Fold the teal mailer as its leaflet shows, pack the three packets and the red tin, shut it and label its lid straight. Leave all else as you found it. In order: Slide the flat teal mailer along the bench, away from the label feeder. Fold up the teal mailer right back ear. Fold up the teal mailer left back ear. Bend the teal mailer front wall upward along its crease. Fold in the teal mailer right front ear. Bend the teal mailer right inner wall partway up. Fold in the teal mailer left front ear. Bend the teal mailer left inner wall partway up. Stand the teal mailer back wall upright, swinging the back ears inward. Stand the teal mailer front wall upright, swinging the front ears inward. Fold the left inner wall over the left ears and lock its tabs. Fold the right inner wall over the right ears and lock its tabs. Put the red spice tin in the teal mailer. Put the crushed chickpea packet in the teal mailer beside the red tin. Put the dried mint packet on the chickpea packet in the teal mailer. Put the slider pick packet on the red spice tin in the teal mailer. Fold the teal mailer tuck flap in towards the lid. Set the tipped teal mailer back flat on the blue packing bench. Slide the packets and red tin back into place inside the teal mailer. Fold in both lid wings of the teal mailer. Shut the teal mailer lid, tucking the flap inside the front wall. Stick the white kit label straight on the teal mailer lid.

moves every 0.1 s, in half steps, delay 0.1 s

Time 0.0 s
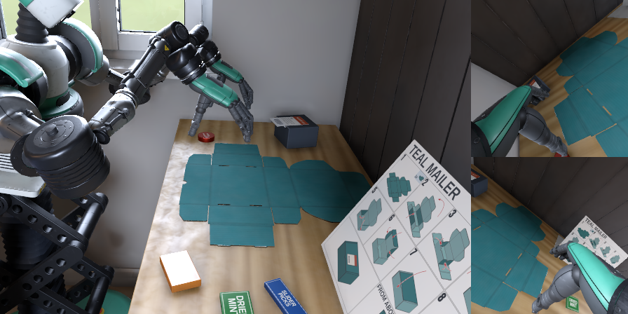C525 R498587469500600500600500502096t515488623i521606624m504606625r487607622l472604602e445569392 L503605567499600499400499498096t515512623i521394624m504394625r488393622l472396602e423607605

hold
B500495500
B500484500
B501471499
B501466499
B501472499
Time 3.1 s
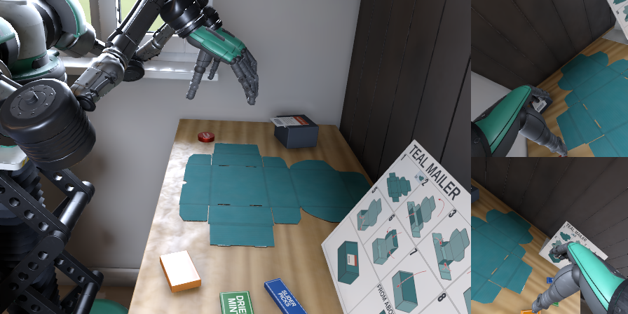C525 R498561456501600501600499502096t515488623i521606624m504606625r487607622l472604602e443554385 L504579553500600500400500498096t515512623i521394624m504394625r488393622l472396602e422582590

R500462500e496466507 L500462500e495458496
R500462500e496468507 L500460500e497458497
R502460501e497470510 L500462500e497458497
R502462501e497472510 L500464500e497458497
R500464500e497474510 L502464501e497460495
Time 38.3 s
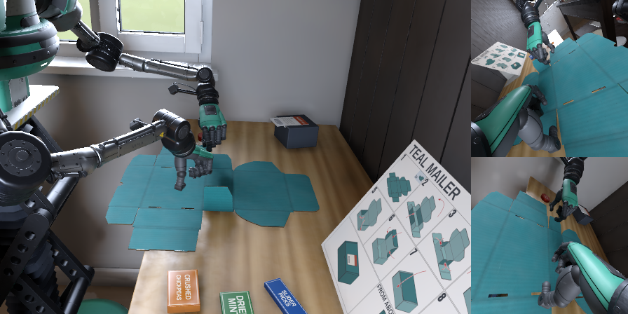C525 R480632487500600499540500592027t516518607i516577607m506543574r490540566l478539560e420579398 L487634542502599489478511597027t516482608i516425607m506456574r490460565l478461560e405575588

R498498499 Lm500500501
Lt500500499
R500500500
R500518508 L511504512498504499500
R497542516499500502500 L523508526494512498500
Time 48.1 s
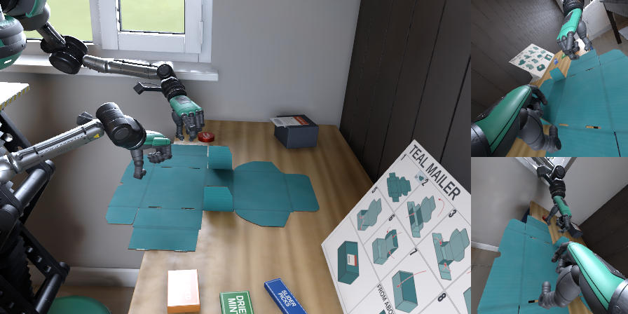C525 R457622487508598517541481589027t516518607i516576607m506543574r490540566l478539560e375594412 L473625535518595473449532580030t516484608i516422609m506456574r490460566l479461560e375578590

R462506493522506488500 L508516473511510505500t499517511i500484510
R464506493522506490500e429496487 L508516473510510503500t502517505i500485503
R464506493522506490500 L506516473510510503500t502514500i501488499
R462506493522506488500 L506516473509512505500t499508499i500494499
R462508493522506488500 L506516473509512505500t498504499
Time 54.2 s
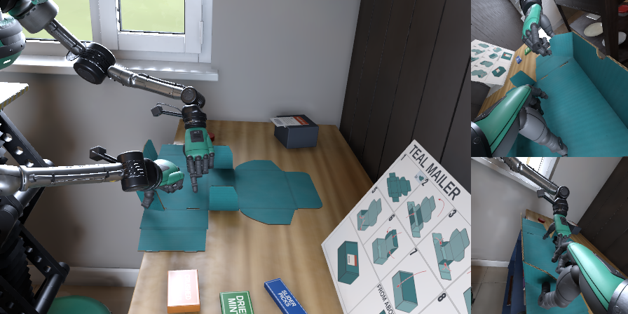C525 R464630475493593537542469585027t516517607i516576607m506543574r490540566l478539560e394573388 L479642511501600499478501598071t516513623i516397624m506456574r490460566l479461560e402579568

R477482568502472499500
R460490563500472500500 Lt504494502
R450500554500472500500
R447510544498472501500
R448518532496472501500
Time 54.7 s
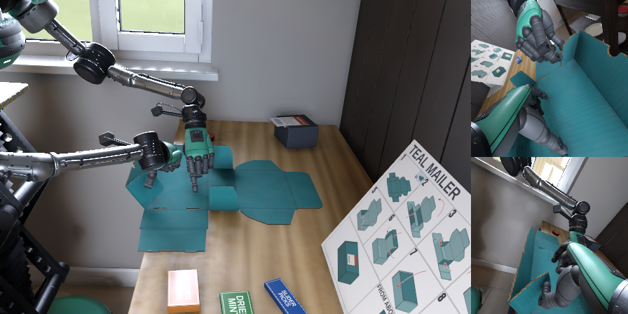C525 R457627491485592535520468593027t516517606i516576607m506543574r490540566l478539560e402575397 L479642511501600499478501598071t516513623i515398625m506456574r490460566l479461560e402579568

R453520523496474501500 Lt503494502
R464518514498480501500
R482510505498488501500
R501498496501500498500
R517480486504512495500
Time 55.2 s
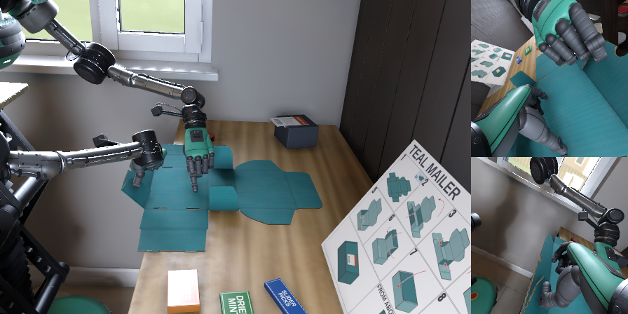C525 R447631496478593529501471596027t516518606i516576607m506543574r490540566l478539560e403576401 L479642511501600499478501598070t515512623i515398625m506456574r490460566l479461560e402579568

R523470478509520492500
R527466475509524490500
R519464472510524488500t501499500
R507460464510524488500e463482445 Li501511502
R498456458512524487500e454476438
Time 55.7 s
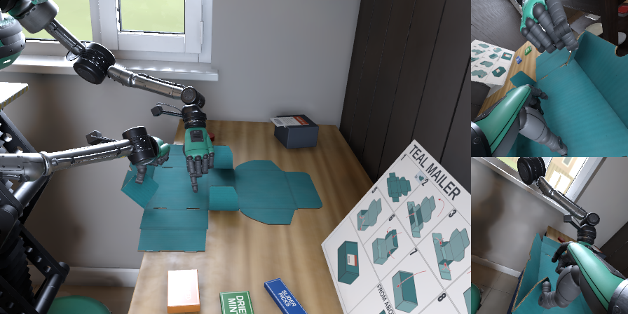C525 R452624491490592537514464592027t516518606i516576607m506543574r490540566l478539560e398575393 L479642511501600499478501598070t515512623i515398625m506456574r490460566l479461560e402579568

R494456456512524487500
R494464465510520488500t499500500
R497482482
hold
hold
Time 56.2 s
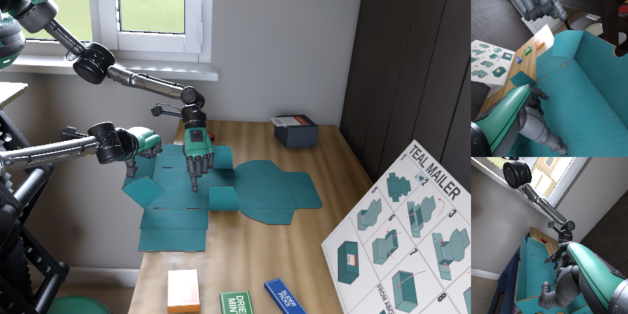C525 R452615482506589545526455585027t516517606i516576607m506543574r490540566l478539560e388569380 L479642511501600499478501598069t516512623i515399625m506456574r490460566l479461560e402579568

hold
Lt502495501i501509502
Li502509502
hold
Lt502495502
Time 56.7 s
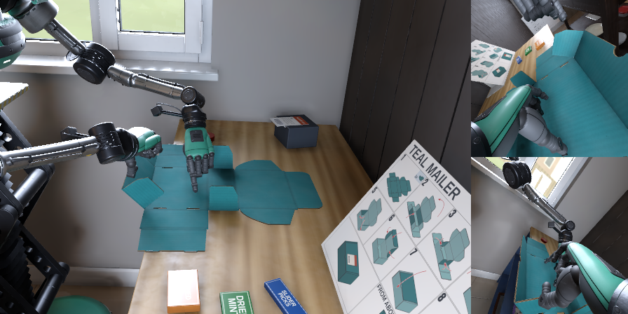C525 R452615482506589545526455585027t516517606i516576607m506543574r490540566l478539560e388569380 L479642511501600499478501598069t516512623i515399625m506456574r490460566l479461560e402579568

hold
Lt501495502
hold
hold
Lt501496501i501509502
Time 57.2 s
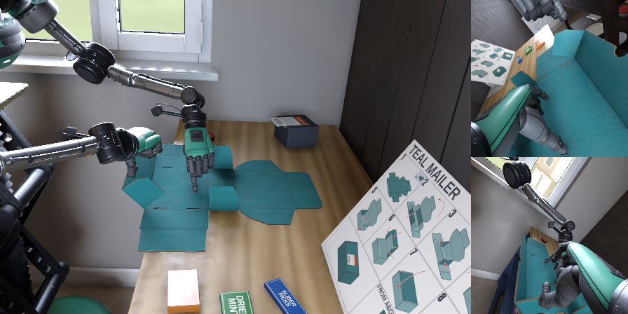C525 R452615482506589545526455585027t516517606i516576607m506543574r490540566l478539560e388569380 L479642511501600499478501598068t516511623i516399625m506456574r490460566l479461560e402579568

hold
hold
Lt501496501
hold
Lt501497501
hold
Lt500497501
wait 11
Lt500497500
hold
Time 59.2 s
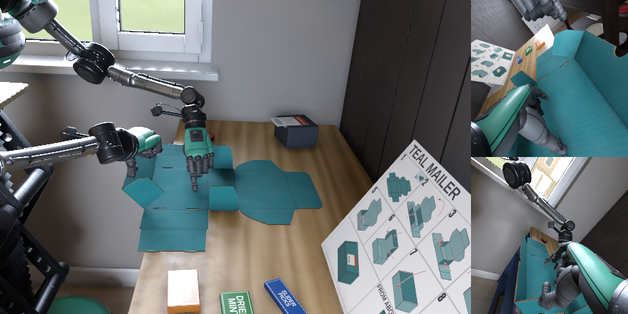C525 R452615482506589545526455585027t516517606i516576607m506543574r490540566l478539560e388569380 L479642511501600499478501598069t515512623i515399625m506456574r490460566l479461560e402579568

hold
hold
Lt501496501
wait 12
R506504468511508493500
R511508436519518485500
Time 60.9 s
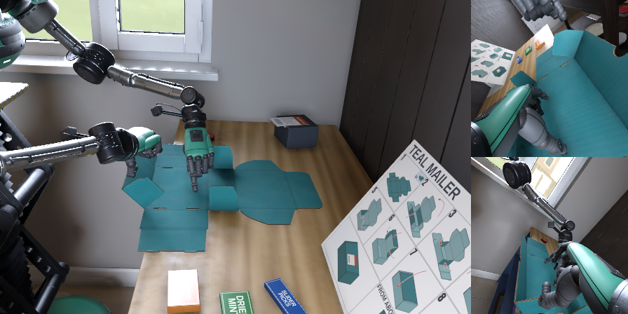C525 R452614482507589546526454585027t516517606i516576607m506543574r490540566l478539560e388569380 L479642511501600499478501598068t515511623i515399625m506456574r490460566l479461560e402579568

R514512419523522480500
R514514421523522480500 Lt500497500
R509530421522522484500
R503546421519522487500
R496564424514520490500
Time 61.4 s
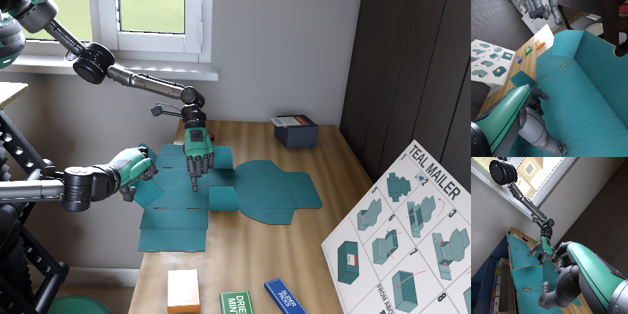C525 R456619462530575559532434568027t516517606i516576607m506543574r490540566l478539560e368574378 L479642511501600499478501598068t515511622i515399625m506456574r490460566l479461560e402579568

R493578429511516493500e450536539
R494590444507512496500e477534541
R502592459
R532574476
R556548488
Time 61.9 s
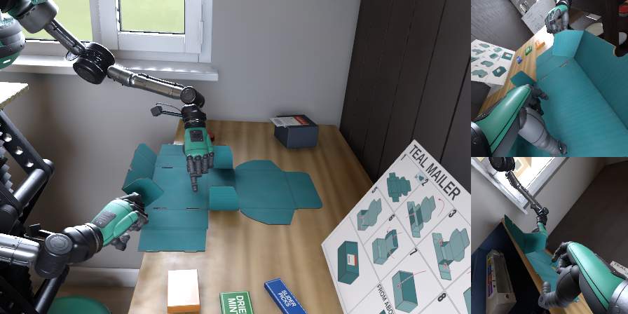C525 R455639447540569560535428560027t516517606i516576607m506543574r490540566l478539560e358584389 L479642511501600499478501598068t515511622i515399625m506456574r490460566l479461560e402579568

R547522498
hold
R502500501
R500498500500502500500
hold
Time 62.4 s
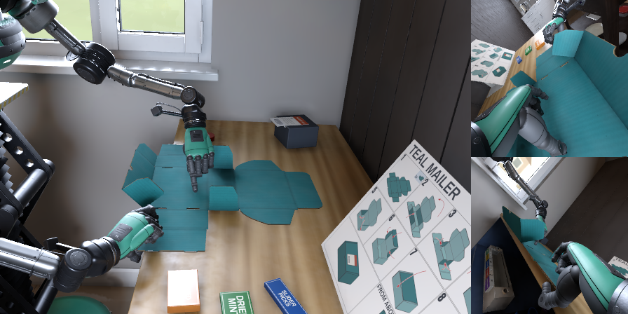C525 R462643447539569560535428560027t516517606i516576607m506543574r490540566l478539560e366587394 L479642511501600499478501598068t515510622i515399625m506456574r490460566l479461560e402579568

hold
hold
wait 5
R501488498
R502472501
R504450501501500498500
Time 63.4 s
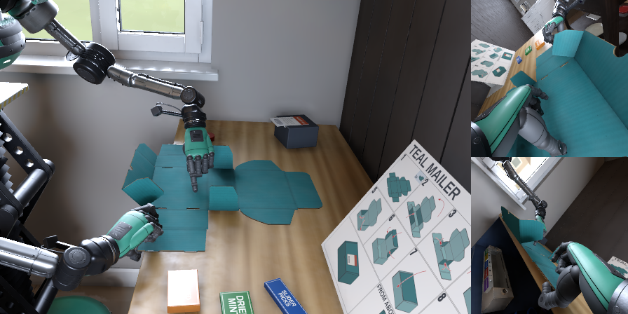C525 R462643447540569560536428560027t516517606i516576607m506543574r490540566l478539560e366587394 L479642511501600499478501598068t515510622i515399625m506456574r490460566l479461560e402579568

R503436505502500499500e488480471
R503434511505500497500e489482474
R505440518507500496500e493488483
R504444522507500496500
R505444525507500496500t501501500 Li501509502
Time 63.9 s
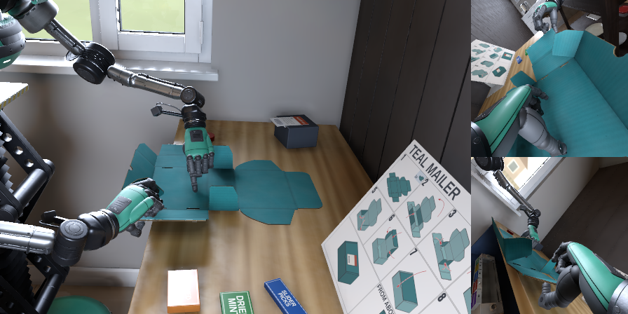C525 R463627449542566562534425557028t516517607i516576607m506543574r490540566l478539560e362583388 L479642511501600499478501598067t515510622i515399625m506456574r490460566l479461560e402579568

R503448532
R500452540
R499456544t500501499
R499458544
R497462549500498500500t499501499e514490488
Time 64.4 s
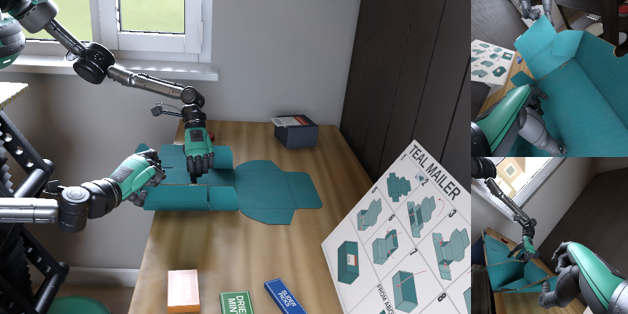C525 R463614459542564564533423555027t517517607i516576607m506543574r490540566l478539560e362581386 L479642511501600499478501598067t515510622i515400625m506456574r490460566l479461560e402579568

R498470556498498501500
R499474558498498501500
R500476563497496503500
R497484585493492508500t501501499
R498490596488492513500
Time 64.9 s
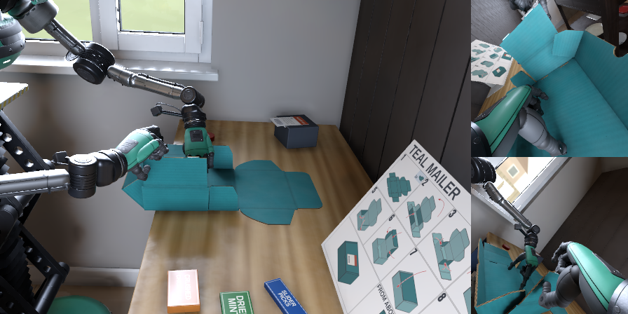C525 R462606474539567563533425558026t515518606i516576607m506544574r490540566l478539560e367579384 L479641511501600499478501598067t515510622i515400625m506456574r490460566l479461560e402579568

R500478548491494510500e567456472
R502460486494496505500t501499500
R506448460491490510500
R511448466485486514500
R513466477488490513500t500499500
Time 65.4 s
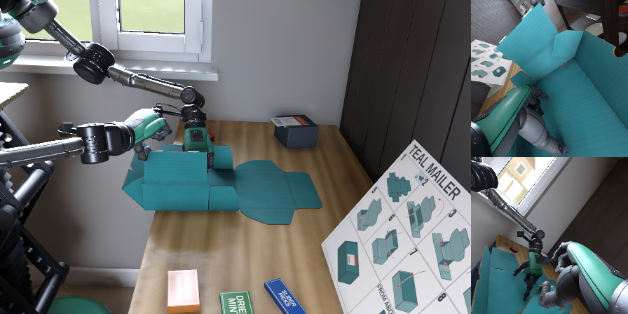C525 R462598478529575559534434567026t517518606i516576607m506543574r490540566l478539560e381568376 L479641511501600499478501598067t515510622i515400625m506456574r490460566l479461560e402579568

R509488492
hold
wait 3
Lt501498500
hold
hold
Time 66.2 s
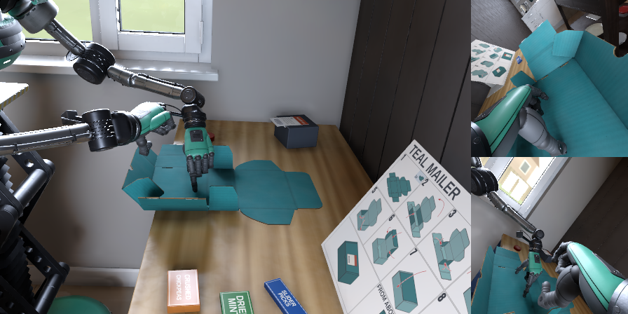C525 R463595476523579557535438571027t517517606i516576607m506543574r490540566l478539560e386561373 L479641511501600499478501598067t515510622i515400625m506456574r490460566l479461560e402579568

hold
hold
hold
Lt502498500
hold
hold
Lt502498501
hold
hold
hold
hold
hold
hold
hold
hold
hold
Lt502499500
hold
hold
Lt503499500
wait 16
Ri500501501 Li500508502
Rt500498505i500504507m500500506
Rt502490513i502514515m499506524
Rt499480517i505523516m499530545
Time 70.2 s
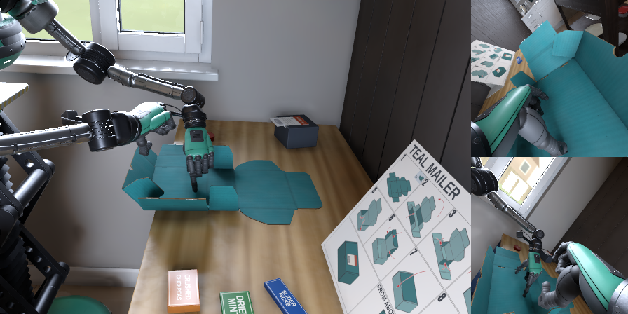C525 R463595476523579557535438571028t517517607i516578610m506543575r490540566l478539560e386561373 L479641511501600499478501598067t517510622i515400625m506456574r490460566l479461560e402579568

Rt499475512i504524509m500554544
Rt500480504i505514502m501551526
Rt499491499i504505499m501537506
Rt499496499m501517500
hold
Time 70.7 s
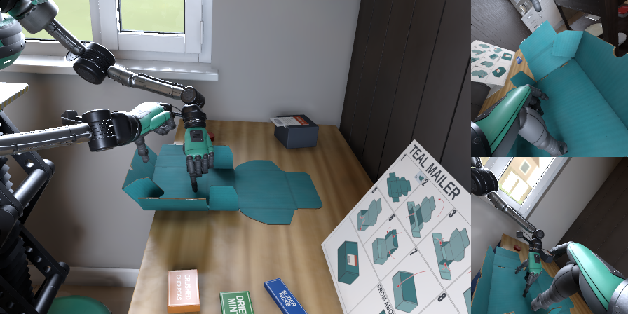C525 R463595476523579557535438571096t517490624i522606624m506598626r490540566l478539560e386561373 L479641511501600499478501598066t517510622i515401625m506456574r490460566l479461560e402579568

Rm500503500
Li501507501
hold
hold
hold
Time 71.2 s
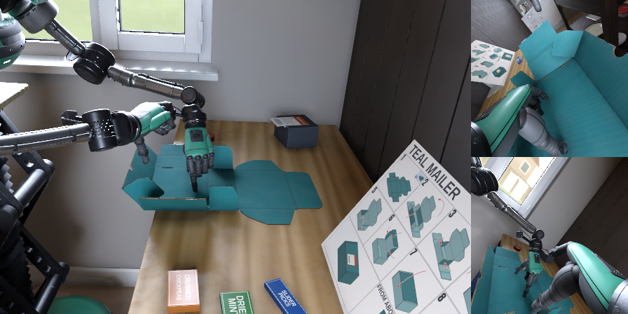C525 R463595476523579557535438571096t515488623i523601626m506606625r490540566l478539560e386561373 L479641511501600499478501598067t517510622i515400625m506456574r490460566l479461560e402579568

Li501508502
hold
R500500500498500499500 Lt501495503i500509503
R506502506489494501500 L499484504t499486503i500511501
R516506515477488506500 L501440504504496501500t499483498i500513496
R523508520470486510500e568466517 L503404505500492500500t499487494i500507495
R523510520466486508500e568468523 L498394508498490501500t499491489i500505489
R521510519466486508500 L477414526493486504500t500490485i501508484
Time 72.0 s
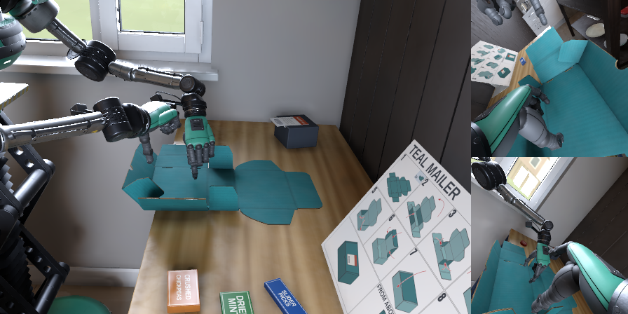C525 R466597478517586548531449580096t515488623i523601626m506607625r490540566l478539560e395556375 L480631512500600500476500597043t516494622i515414623m506456574r490460566l479461560e402577572

R519510519466486508500 L451442552484478505500t500492494i500507494
R521510519464486508500 L430470571477474506500t500483494i501515496m500500498r500499498l500499498
R520512523464486508500 L422482577475472507500t500498497i500501497m500500499r500499500l500499500
R521520527466486508500 L420488578475472507500t499498499i500503498r500500499
R520532531466486508500 L422490578475472507500t499508500i499493499m500500501r500500501l500501501
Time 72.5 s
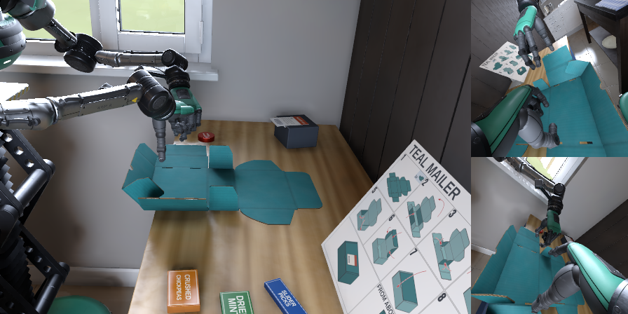C525 R471600482506598520523479595096t515488623i523601626m506607625r490540566l478539560e411552385 L467616524498599486457512590020t516477609i516428611m506456573r490459565l479460559e385575589

R514554538475488505500 L417502567477474508500t500503498i500498498
R506576544487494502500 L410518548477476506500
R499594546496498501500e515532555 L407538524482482503500
R497596545 L409552504485488502500
R498600535 L430564495489492501500
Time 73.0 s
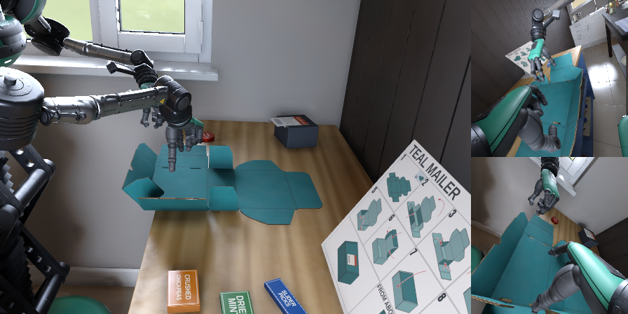C525 R473616492500600502515498599096t515488623i523601626m506607625r490540566l478539560e421556402 L445618538500594466438526574028t516483607i516424608m506456574r490460566l478461560e356567602

R497604522 L462574495492494500500
R499592510 L508580500496496501500
R499572504 L547582504
R500542500 L549556503
R501518498 L523524499
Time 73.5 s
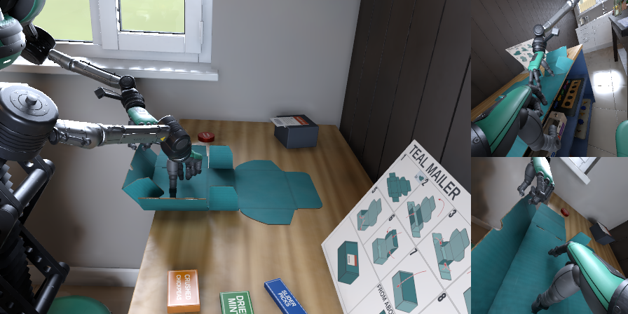C525 R473640497500600502515498599096t515488623i523601626m506607625r490540566l478539560e419566413 L440637538501592460435531569028t516483607i516424608m506456574r490460566l479461560e350575595

hold
Ri500506498 L501500502
Rt499502501m499501501
Ri500506498 L513494506501500498500
Ri500501499 L522484509503502497500
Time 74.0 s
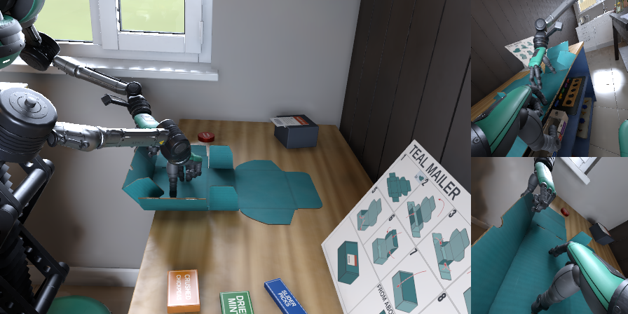C525 R473640498501600503515497599096t515487623i523605625m507606625r490540566l478539560e419566413 L443640537501592461435531569028t516483607i516424608m506456574r490460566l479461560e352578593

Ri500499500 L535474509502506499500
L543468503500512500500
L546466493501516498500
Rm499502501 L546464479503520497500
L541464462502522499500t500499500
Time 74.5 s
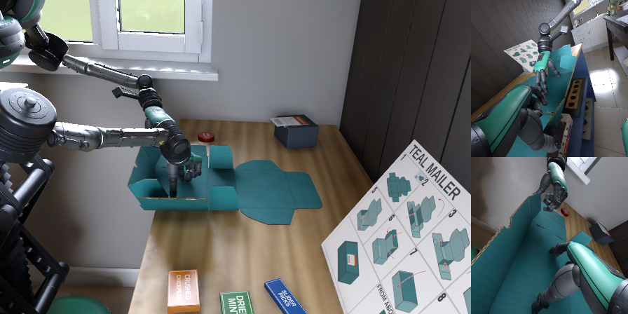C525 R473640498501600503515496599096t515487623i523606624m507606625r490540566l478539560e419566413 L451634538500592462441531574028t516483607i516424608m506456574r490460566l479461560e361578593

Rt499503500 L535468448502520501500
Rt499503501 L519476437498522499500
L505484430496526499500t500499499
Rm498502501 L489494434498528499500
L477502439500528500500
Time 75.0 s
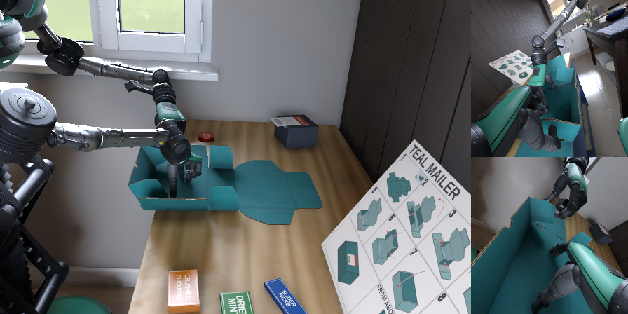C525 R473640498501600504515496599096t515488623i523606624m507606625r490540566l478539560e418566413 L457627525494592462458532585028t516483607i516424608m506456574r490460566l479461560e374580588

R501516498m498502501 L470512447500528500500
Rt499503500 L467520457502528501500t501500500
L468522467504528501500
L471524479506526502500
L481516488504518501500
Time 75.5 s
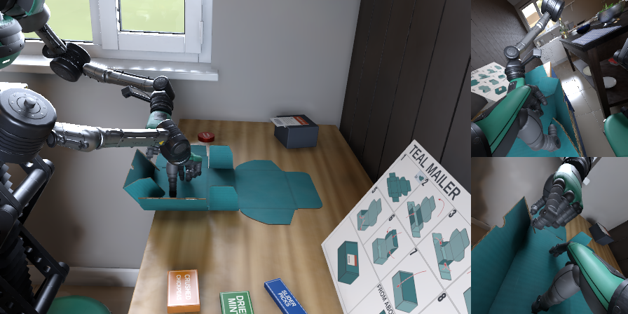C525 R473640497501600504515496599096t515487622i523606624m507606626r490540566l478539560e418566413 L449630512485593466481531593027t516482606i516424608m506456574r490460566l479461560e380583583

Rt499503501m498503500 L493508496
Rt499503501 L506492508496494499500
Rm498502500 L515478519494484494500
L521470527493478489500
Rt499504502 L520466529493478489500
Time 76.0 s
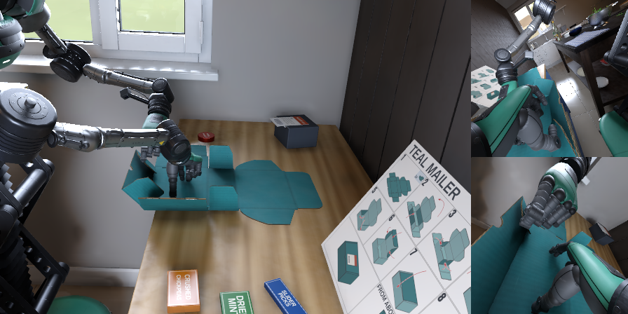C525 R473640498501600504515496599096t515487622i523606624m506607625r490540566l478539560e419566413 L447629511485593466484531594027t516482606i516424608m506456574r490459566l479461560e379582584

L509464532491478489500t500501500
Rt499505502 L497462539490476486500
L487460542490476486500e431474542
L485458543490476486500
L491470531493484489500
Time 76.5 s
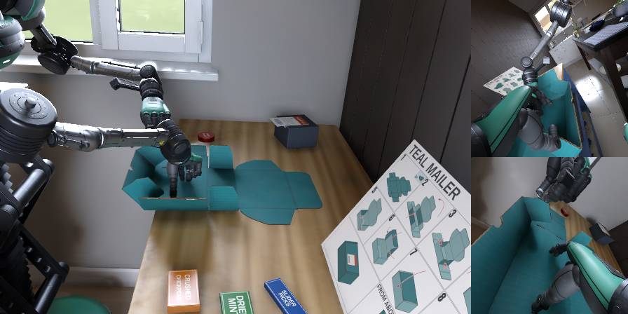C525 R473640498501600504515496599096t515487623i523606624m506607625r490540566l478539560e419566413 L448619520504591458469541586028t516483606i516424608m506456574r490459566l479461560e366579592

hold
Rm499501501 L504500501498498499500
hold
hold
Rm499500501
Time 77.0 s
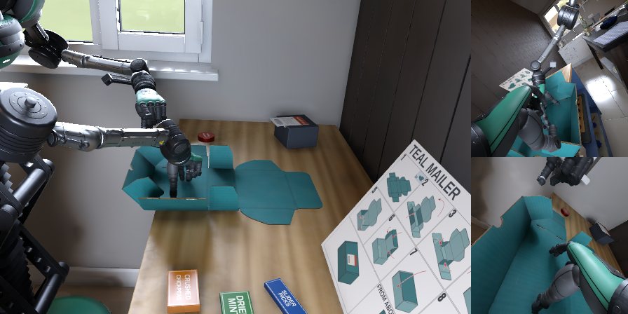C525 R473640498501600503515496599096t515488623i523606624m506607625r490540566l478539560e419566413 L447615524512589456465545582028t516483606i516424608m506456574r490459566l479461560e359576595

hold
L503502511500492494500
L506502523496482484500
L505502531496474478500
L507504533497472476500
L507504533497470476500
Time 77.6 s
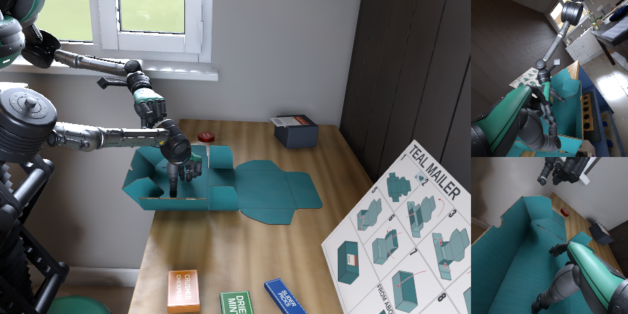C525 R473640498501600504515496599096t515487623i523606624m506607625r490540566l478539560e419566413 L448615528525587456460550577028t516483606i516424608m506456574r490459566l479461560e351576594

Rt499505501 L507504533497470476500
L507504531497472476500
L507504531497472476500
Rm499499500 L509504532497472476500
L508506534497470474500
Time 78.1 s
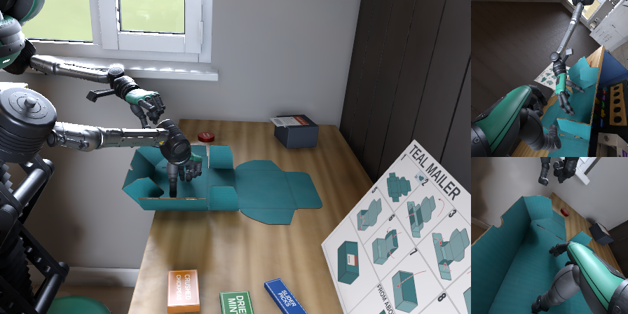C525 R473640498501600504515496599096t515487623i523606624m506607625r490540566l478539560e418566413 L450616537553577465454561564028t516483606i516424608m506456574r490459566l479461560e335580584

L508506534497470474500
Rt499506502m499499501 L507508533497470476500
L504520541496472480500e483524411
L499540550495474482500e493518429
Rt499506501 L493560558494478486500e503512457
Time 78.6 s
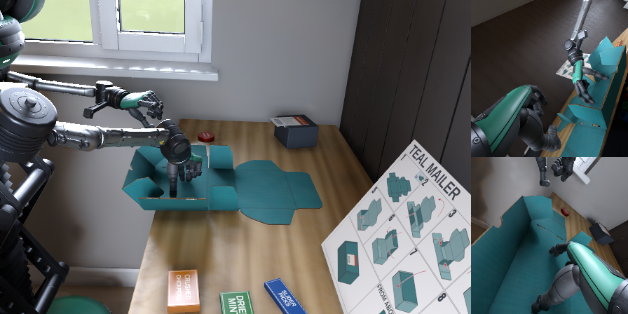C525 R473640498501600503515497599096t515487623i523606624m506607625r490540566l478539560e419566413 L452618547575562480453573550028t516483606i516424608m506456574r490459566l479461560e326587561

L486574565495482490500e513512471
Rt499506501m499498502 L488586559495488494500e528518477
L497596543497492497500e545524484
L527578527
L563548519
